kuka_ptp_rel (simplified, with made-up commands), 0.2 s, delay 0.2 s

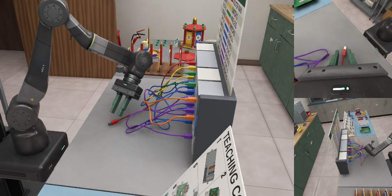R joints -23 31 88 -26 97 147, 458 -3 49, -33 -61 -72, -88 48 0, 27. Torso joints 253. Base. Camera 699 -854 591, -13 87 -48, 99 14 0

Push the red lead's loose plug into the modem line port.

PTP_REL {A1 -0.10, A2 0.62, A3 1.09, A4 -0.29, A5 -0.87, A6 0.82}
